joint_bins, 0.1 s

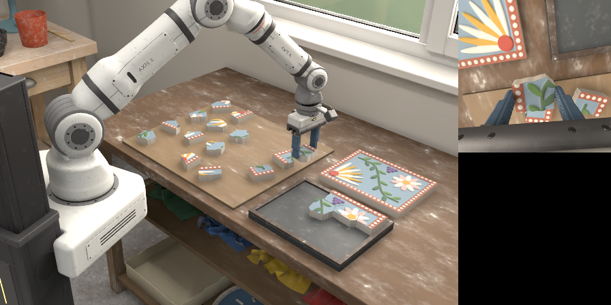R joints 35 49 85 0 46 76, 565 -358 80, 1 0 -100, -93 36 0, 60. Torso joints 527. Base. Camera -742 -825 873, 76 41 -51, 48 -88 1

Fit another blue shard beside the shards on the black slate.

138 126 133 130 124 114 113 128 128 128 128
